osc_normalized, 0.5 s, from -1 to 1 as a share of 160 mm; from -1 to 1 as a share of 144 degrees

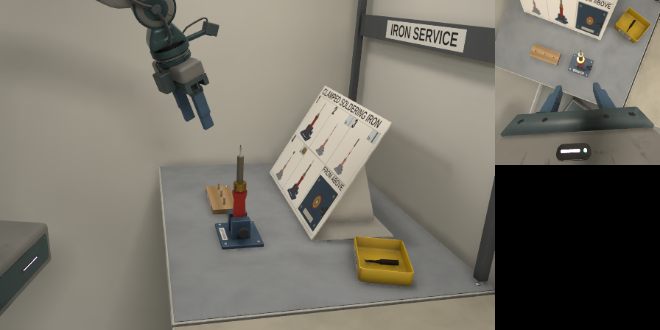R 467 265 276, 29 26 -92, 65 -76 -1, 60. Camera 630 -630 504, -7 94 -33, 100 8 3

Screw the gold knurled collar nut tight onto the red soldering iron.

[-0.059, -0.044, 0.010, -0.003, 0.000, 0.000, -0.08]
